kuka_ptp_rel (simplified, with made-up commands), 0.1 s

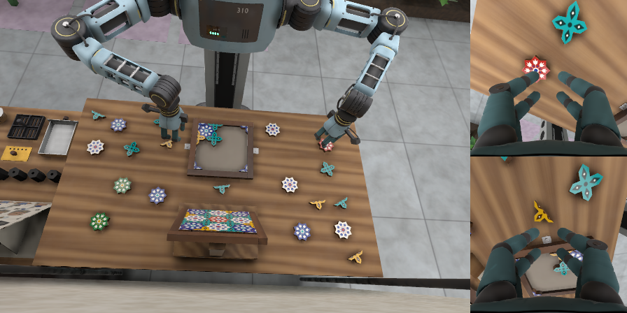R joints 85 52 -92 119 -96 86 78, 407 -165 85, 0 0 -100, -98 18 0, 26, tips 19 -21 131, 19 21 131, -19 21 131, -19 -21 131. L joints 78 88 -87 117 -94 82 -27, 385 384 73, 0 0 -100, 55 -84 0, 27, tips 19 21 131, 19 -22 131, -19 -22 131, -19 21 131. Torso joints 678. Base. Camera 862 -6 897, -42 6 -91, -3 100 8

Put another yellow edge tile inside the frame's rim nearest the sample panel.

R: PTP_REL {A1 -0.37, A2 0.58, A3 0.21, A4 -0.47, A5 -0.13, A6 0.00, A7 3.82}
R: GRIP(27.0)
L: GRIP(26.8)
